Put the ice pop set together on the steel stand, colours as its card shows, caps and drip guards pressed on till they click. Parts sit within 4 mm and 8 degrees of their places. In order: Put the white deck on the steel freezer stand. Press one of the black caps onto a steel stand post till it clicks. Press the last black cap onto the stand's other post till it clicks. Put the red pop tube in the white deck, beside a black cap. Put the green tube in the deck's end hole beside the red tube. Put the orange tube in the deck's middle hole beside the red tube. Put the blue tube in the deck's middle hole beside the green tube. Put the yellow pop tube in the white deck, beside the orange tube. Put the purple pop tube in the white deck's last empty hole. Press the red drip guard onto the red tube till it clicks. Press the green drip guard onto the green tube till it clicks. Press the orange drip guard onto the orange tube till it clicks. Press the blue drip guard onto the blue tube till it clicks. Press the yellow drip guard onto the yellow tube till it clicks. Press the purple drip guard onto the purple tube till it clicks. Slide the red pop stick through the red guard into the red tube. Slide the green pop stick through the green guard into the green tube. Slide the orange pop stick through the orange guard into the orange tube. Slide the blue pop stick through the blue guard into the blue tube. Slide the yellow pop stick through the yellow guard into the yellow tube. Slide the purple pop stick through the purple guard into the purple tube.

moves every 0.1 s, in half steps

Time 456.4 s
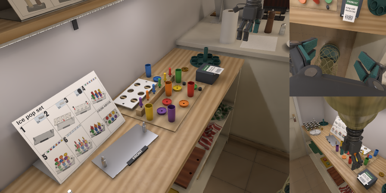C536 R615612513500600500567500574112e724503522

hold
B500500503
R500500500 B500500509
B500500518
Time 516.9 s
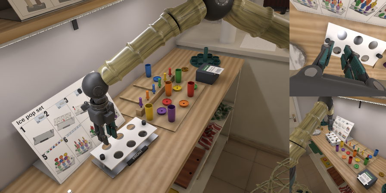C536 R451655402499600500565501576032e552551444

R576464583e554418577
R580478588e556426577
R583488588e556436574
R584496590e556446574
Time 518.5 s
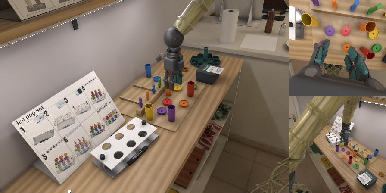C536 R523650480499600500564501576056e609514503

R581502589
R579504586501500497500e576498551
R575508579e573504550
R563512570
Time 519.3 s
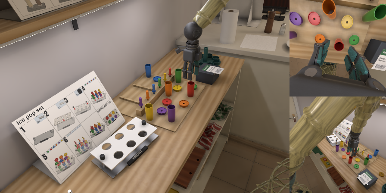C536 R547655506500600500564501577056e634514520

R509516511e501508509
R505512504
R503508501
R500504500
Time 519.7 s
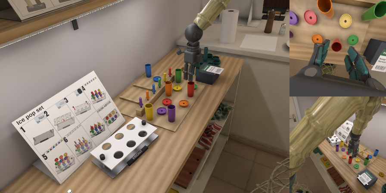C536 R548658507500600500565500576056e633516521

hold
hold
hold
R498516497
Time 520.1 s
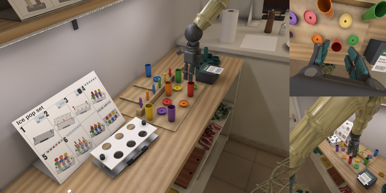C536 R548658507500600500564500576056e633516521

R497534495
R495548496
R499552498e462520506
R502548499
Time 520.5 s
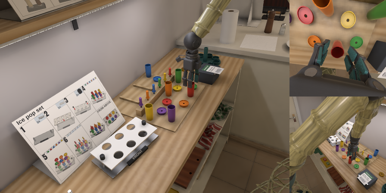C536 R547669507500600500564500576056e625519521

R502540499
R499528498
R499518498
hold
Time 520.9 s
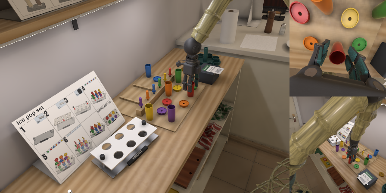C536 R547675507500600500564500576056e620521521

R502502499
hold
R499500498500500500460
R499500498500500500460
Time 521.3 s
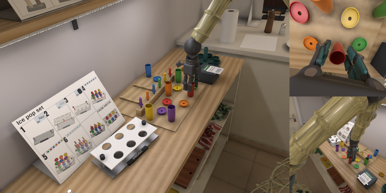C536 R547675507500600500564500576040e620521521

R500500500500500500460
R500498500500500500490
R500498500500500500490
R499500498500500500490
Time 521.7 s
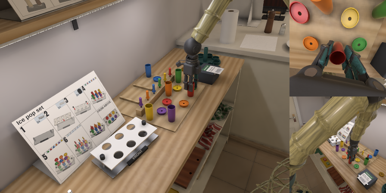C536 R547674507500600500564500576035e620521521

hold
hold
hold
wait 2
R500478500
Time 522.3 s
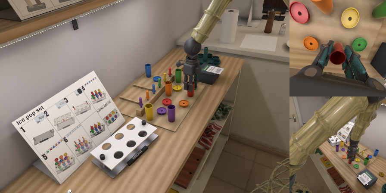C536 R547674507500600500564500576035e620521521

R499456498e533484502
R494436490e540480498
R485428481e533476490
R465424467e517476481
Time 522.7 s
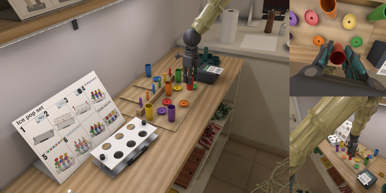C536 R546662505500600500564500576035e627517520

R446428450e495478471
R430442434e465484460
R419460424e443492457
R412476419e429500453
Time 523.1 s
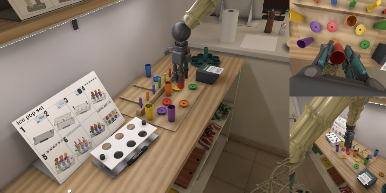C536 R529649489500600501564499576035e620513511

R411490417e421506451
R410498416e417512448
R410502416e419516447
R410506416e420522445
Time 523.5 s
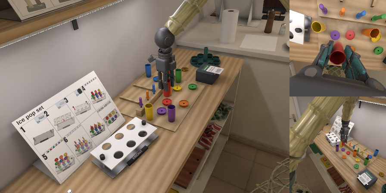C536 R510648471501600500564499576035e602515499

R410506416499500503500e424524444
R410506416e425528442
R411506417e428532442
R413506416e429534441
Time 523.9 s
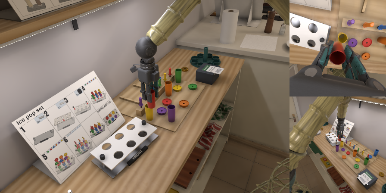C536 R492650454501600500565499576035e585522486

R411506417e432538438
R411506417e434542437
R411506417e435546436
R411506417e439550434
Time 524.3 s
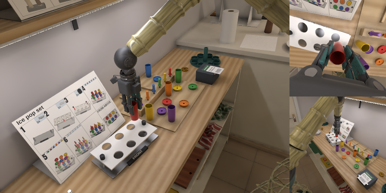C536 R473651436501600500565500576035e570531472

R411508417e440556431
R413510421e442560432
R419512427e446564434
R432516438e455562443
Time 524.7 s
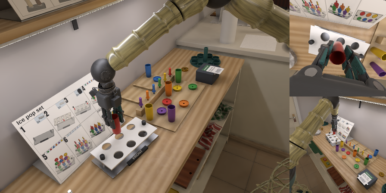C536 R453653416501600500565500576035e557545457

R445518449e465554451
R458520464e473544465
R470518476
R481518488
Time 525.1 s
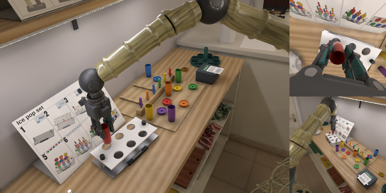C536 R444657409500600500565500576035e550555448

R491516492
R495510496
R497508499
hold
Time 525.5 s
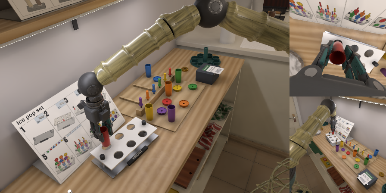C536 R443660408500600500565500576035e549558447

R500502500
hold
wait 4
R500502500
R500506500
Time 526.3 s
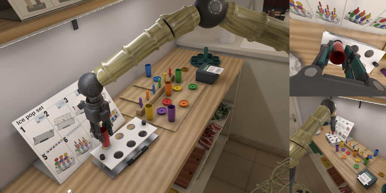C536 R443661408500600500565500576035e549558447

R500508500
R502510499
R502510499
R500510500
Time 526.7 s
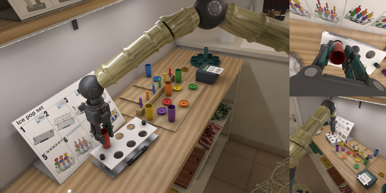C536 R443663408500600500565500576035e548559446

R500510500
R500510500
R500510500
R500510500
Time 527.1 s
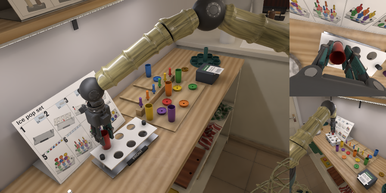C536 R443665408500600500565500576035e548561446

R500510500
R500512500
R502512499
R502510499
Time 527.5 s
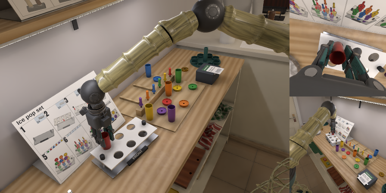C536 R443668408500600500565500576035e547562446

R500510500
R500512500
R500512500
R500510500
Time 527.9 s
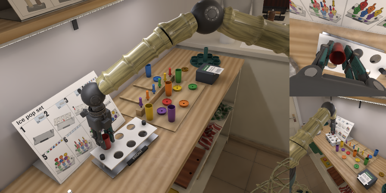C536 R443670408500600500565500576035e547563446

R500510500
R502510499
R502510499
R500510500
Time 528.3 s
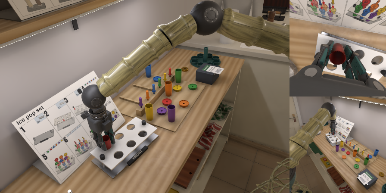C536 R443673408500600500565500576035e546564446

R500510500
R500510500
R502510499
R502510499
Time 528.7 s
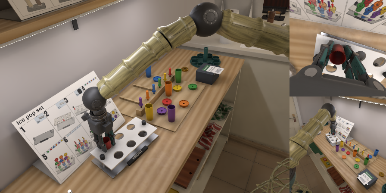C536 R443675408500600500565500576035e546566446

R500508500
R500508500
R500500500
hold
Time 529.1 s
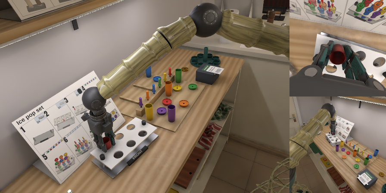C536 R443675408500600500565500576035e546566446

hold
hold
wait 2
R502500499500500500517
hold
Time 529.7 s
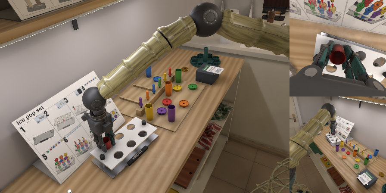C536 R443675408500600500565500576038e546566446

hold
hold
hold
hold
R500480500
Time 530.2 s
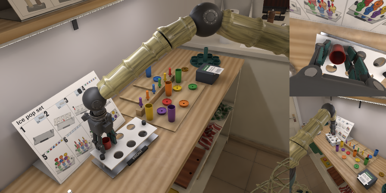C536 R443675408500600500565500576052e546566445

R500458500
R501436502
R507426508
R520422527
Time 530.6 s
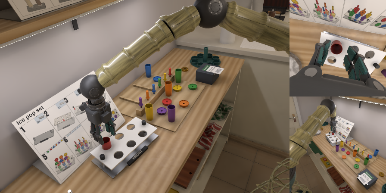C536 R444661409500600500565500576052e549558446

R533424550e536432546
R548442576500498500500e543430567
R561466594500494500500e548436579
R567484600499494498500e550446582
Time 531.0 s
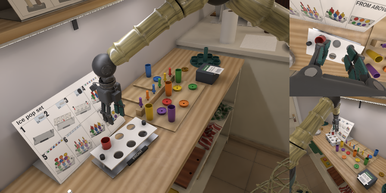C536 R456650426499600500563501578052e558543459

R568494602501494497500e550454582
R568500602501492497500e549462580
R568502602501490497500e550468580
R568500602500490500500e555472579
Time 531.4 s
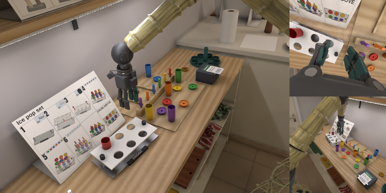C536 R470650449499600500557500582052e570534477

R567500600500490500500e555474577
R568500602501490497500e557480576
R567500600501490497504e558484573
R567500600501490497500e561486574
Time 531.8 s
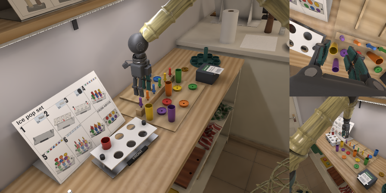C536 R485650471499600500551501586055e583529494

R568500602502490499500e562488573
R569500601502490499500e566492571
R569500601501490497500e569496569
R567500600499490498500e570500566
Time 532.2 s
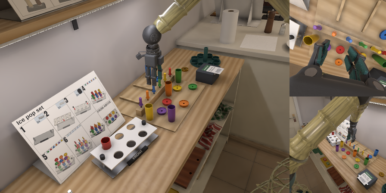C536 R500650493499600500544500590056e598527510

R566500598500492500500e571502563
R567500600502492499500e573504562
R567500600501492497500e572508560
R567500600501492497500e574512557
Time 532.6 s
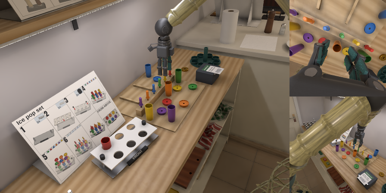C536 R514650515500600499538501592056e614528525

R566502598502492499500e574514552
R564504595502492499500e571516547
R560506588502494499500e563518542
R550512575e552518535
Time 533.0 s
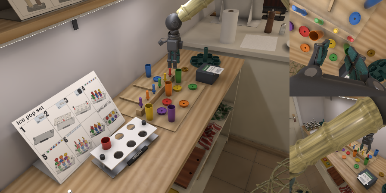C536 R528651536499600500533501594056e631532536

R539514560e538516526
R529516546
R520516530
R513514518
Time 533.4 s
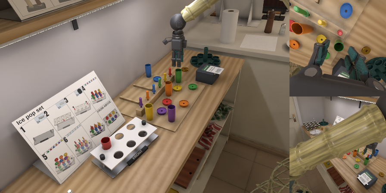C536 R534655545500600500533500594056e637535541

R508512509
R505510504
R501508502
R500504500
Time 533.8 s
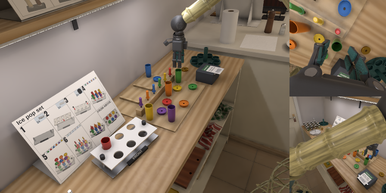C536 R535657546500600500533500594056e637536541

hold
R501500497
hold
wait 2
R500516496
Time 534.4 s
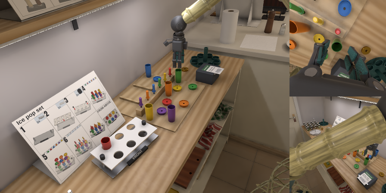C536 R535658546500600500533500594056e637536541

R499532494
R500546496e482520508
R499552498e481524511
R502550499
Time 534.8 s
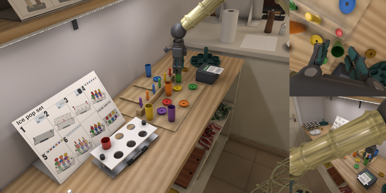C536 R534669546500600500533500594056e633540543

R499540498
R501528497
R501516497
R502508499
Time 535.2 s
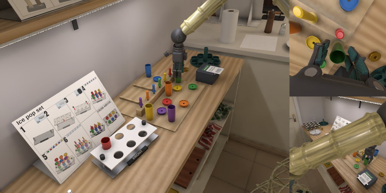C536 R535674545500600500533500594056e630542543

hold
hold
R499498498500500500460
R499498498500500500460
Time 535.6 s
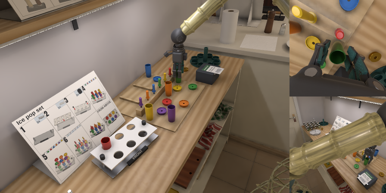C536 R534674545500600500533500594044e630542543

R499498498500500500460
R500500500500500500465
hold
hold
R501498497
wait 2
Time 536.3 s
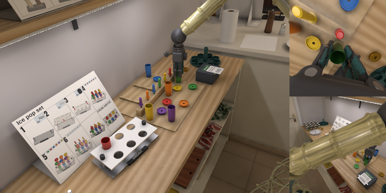C536 R535674545500600500533500594035e630542543

R499480498
R498458497e519486496
R495438487e521478493
R489428476e514470485
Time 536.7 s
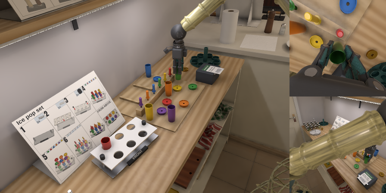C536 R534668545500600500533500594035e633539542

R478426453e498462473
R466430432e482460464
R455444413500502500500e463462456
R448458401500506500500e449466451
